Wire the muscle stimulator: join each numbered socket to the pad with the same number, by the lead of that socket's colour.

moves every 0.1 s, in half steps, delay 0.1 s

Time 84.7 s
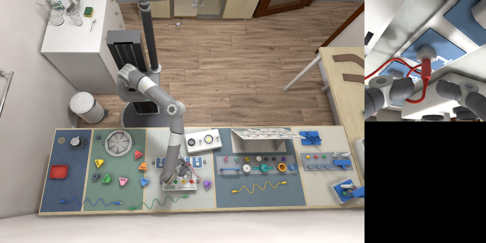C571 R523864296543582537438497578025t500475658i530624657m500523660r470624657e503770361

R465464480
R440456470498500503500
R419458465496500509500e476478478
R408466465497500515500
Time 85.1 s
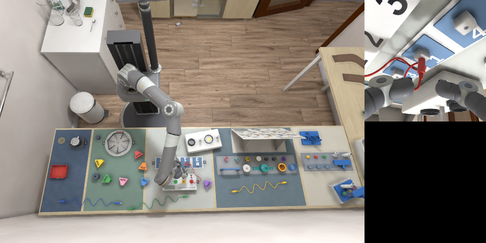C571 R511855290541584536438497579025t500475658i530624657m500523660r470624657e499764357

R402476466498500520500
R401484467499500522500
R401490467500500524500
R401494470502500528500
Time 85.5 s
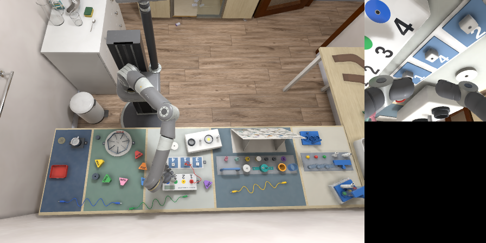C571 R489851283527590535440488579025t500475658i530624657m500522660r470624657e492763351

R403498471503500531500e476524476
R403500471503498531500
R405502472503496531500
R404504474500496532500
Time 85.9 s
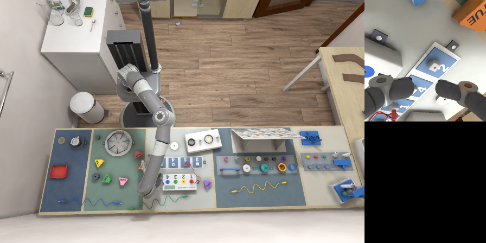C571 R467851276505593537443472578025t500475658i530624657m500522660r470624657e485767345

R405504475500494532500
R406504473500494532500
R404504474498494530500
R402504476497492529500e484536489
